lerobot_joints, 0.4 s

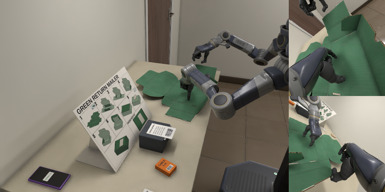R joints 58 52 -61 93 79 -62 -34, 556 -182 136, 28 26 -92, 60 70 38, 33, tips 15 13 109, 15 80 110, 6 44 74, -10 40 66, -21 39 60. L joints 31 61 -77 75 80 -62 -36, 536 38 17, 1 -1 -100, -32 95 -1, 49, tips 15 -2 124, 15 -88 126, 6 -44 66, -10 -41 59, -21 -40 53. Torso joints 569. Base. Camera 202 1236 742, 40 -76 -51, -89 -46 -2
{"right_j1.pos": 57.8, "right_j2.pos": 52.1, "right_j3.pos": -61.2, "right_j4.pos": 93.3, "right_j5.pos": 79.1, "right_j6.pos": -62.3, "right_j7.pos": -34.1, "right_grip.pos": 35, "right_thumb_x.pos": 15.5, "right_thumb_y.pos": 13.4, "right_thumb_z.pos": 109.4, "right_index_x.pos": 15.4, "right_index_y.pos": 80.0, "right_index_z.pos": 110.3, "right_middle_x.pos": 6.1, "right_middle_y.pos": 43.7, "right_middle_z.pos": 74.3, "right_ring_x.pos": -10.0, "right_ring_y.pos": 39.9, "right_ring_z.pos": 66.1, "right_little_x.pos": -21.4, "right_little_y.pos": 39.3, "right_little_z.pos": 59.6, "left_j1.pos": 30.5, "left_j2.pos": 61.5, "left_j3.pos": -77.1, "left_j4.pos": 75.2, "left_j5.pos": 79.8, "left_j6.pos": -61.9, "left_j7.pos": -35.6, "left_grip.pos": 51, "left_thumb_x.pos": 15.1, "left_thumb_y.pos": -2.1, "left_thumb_z.pos": 124.2, "left_index_x.pos": 15.0, "left_index_y.pos": -87.9, "left_index_z.pos": 125.8, "left_middle_x.pos": 6.1, "left_middle_y.pos": -43.9, "left_middle_z.pos": 65.6, "left_ring_x.pos": -9.6, "left_ring_y.pos": -40.9, "left_ring_z.pos": 58.7, "left_little_x.pos": -21.2, "left_little_y.pos": -40.1, "left_little_z.pos": 53.4, "t1.pos": 568.8, "forward.pos": 0.0, "left.pos": 0.0, "turn_left.pos": 0.0}

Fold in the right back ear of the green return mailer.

{"right_j1.pos": 39.8, "right_j2.pos": 60.9, "right_j3.pos": -54.9, "right_j4.pos": 64.1, "right_j5.pos": 91.5, "right_j6.pos": -60.8, "right_j7.pos": -57.0, "right_grip.pos": 35, "right_thumb_x.pos": 15.3, "right_thumb_y.pos": 13.3, "right_thumb_z.pos": 109.5, "right_index_x.pos": 15.2, "right_index_y.pos": 80.3, "right_index_z.pos": 109.7, "right_middle_x.pos": 6.1, "right_middle_y.pos": 44.0, "right_middle_z.pos": 73.6, "right_ring_x.pos": -10.1, "right_ring_y.pos": 40.6, "right_ring_z.pos": 65.3, "right_little_x.pos": -21.2, "right_little_y.pos": 39.3, "right_little_z.pos": 59.6, "left_j1.pos": 30.3, "left_j2.pos": 60.3, "left_j3.pos": -77.9, "left_j4.pos": 73.8, "left_j5.pos": 79.5, "left_j6.pos": -61.2, "left_j7.pos": -37.0, "left_grip.pos": 54, "left_thumb_x.pos": 15.1, "left_thumb_y.pos": -1.1, "left_thumb_z.pos": 125.2, "left_index_x.pos": 15.0, "left_index_y.pos": -91.9, "left_index_z.pos": 125.8, "left_middle_x.pos": 6.1, "left_middle_y.pos": -43.8, "left_middle_z.pos": 71.3, "left_ring_x.pos": -9.6, "left_ring_y.pos": -41.0, "left_ring_z.pos": 61.7, "left_little_x.pos": -21.3, "left_little_y.pos": -40.1, "left_little_z.pos": 56.9, "t1.pos": 568.0, "forward.pos": 0.0, "left.pos": 0.0, "turn_left.pos": 0.0}
